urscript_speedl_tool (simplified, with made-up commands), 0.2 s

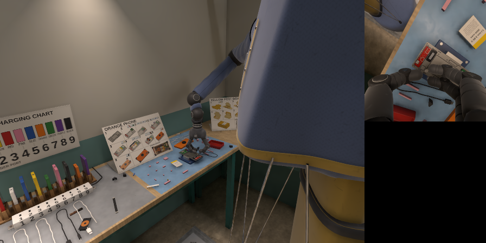R 73 624 1150, 0 100 0, -96 0 28, 11, tips 0 -17 159, 15 16 160, -15 16 160. Base. Camera 676, -2 33 94, 100 5 0

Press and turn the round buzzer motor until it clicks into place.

speedl(in_tool([0.001, 0.004, -0.003, -0.03, -0.02, -0.13]), a=5)
rq_move(235)
set_thumb([0.000, 0.000, 0.000])
set_index([0.000, 0.000, 0.000])
set_middle([0.000, 0.000, 0.000])
set_base([0.000, 0.000, 0.00])
